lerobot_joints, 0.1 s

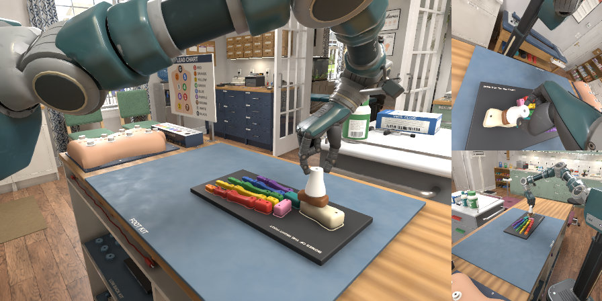R joints 32 112 -64 80 142 -93 -138, 216 -569 142, 1 0 -100, -16 99 0, 18, tips 17 24 125, 15 68 126, 7 45 62, -10 43 56, -22 42 51. Torso joints 722. Base. Camera -339 -373 362, 95 0 -30, -1 -100 -4
{"j1.pos": 32.5, "j2.pos": 112.2, "j3.pos": -64.2, "j4.pos": 79.6, "j5.pos": 142.3, "j6.pos": -92.5, "j7.pos": -138.0, "grip.pos": 18, "thumb_x.pos": 16.6, "thumb_y.pos": 23.6, "thumb_z.pos": 124.7, "index_x.pos": 15.0, "index_y.pos": 67.7, "index_z.pos": 125.5, "middle_x.pos": 6.8, "middle_y.pos": 44.8, "middle_z.pos": 62.2, "ring_x.pos": -9.9, "ring_y.pos": 43.2, "ring_z.pos": 56.1, "little_x.pos": -21.9, "little_y.pos": 41.9, "little_z.pos": 51.0, "t1.pos": 722.1, "forward.pos": 0.0, "left.pos": 0.0, "turn_left.pos": 0.0}

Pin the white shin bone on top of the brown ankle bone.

{"j1.pos": 33.1, "j2.pos": 114.2, "j3.pos": -61.6, "j4.pos": 80.0, "j5.pos": 142.5, "j6.pos": -95.7, "j7.pos": -136.3, "grip.pos": 30, "thumb_x.pos": 15.6, "thumb_y.pos": 15.6, "thumb_z.pos": 124.7, "index_x.pos": 15.0, "index_y.pos": 76.7, "index_z.pos": 125.5, "middle_x.pos": 6.8, "middle_y.pos": 43.8, "middle_z.pos": 68.2, "ring_x.pos": -9.9, "ring_y.pos": 42.2, "ring_z.pos": 59.1, "little_x.pos": -20.9, "little_y.pos": 39.9, "little_z.pos": 54.0, "t1.pos": 722.2, "forward.pos": 0.0, "left.pos": 0.0, "turn_left.pos": 0.0}
